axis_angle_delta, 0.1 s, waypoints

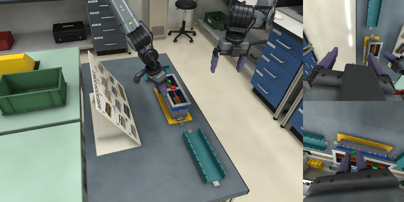R 394 -293 984, 0 32 -95, -82 -54 -19, 20. L 461 -53 1154, 0 0 -100, 0 -100 0, 94. Base. Camera 1167 -388 1631, -74 4 -67, 5 100 1

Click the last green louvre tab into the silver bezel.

right position: 0.1 3.0 1.6; rotation: 0.71 0.59 -0.39 12.8; gripper: 0.0
left position: 0.0 0.0 0.0
base: 0.0 0.0 0.0
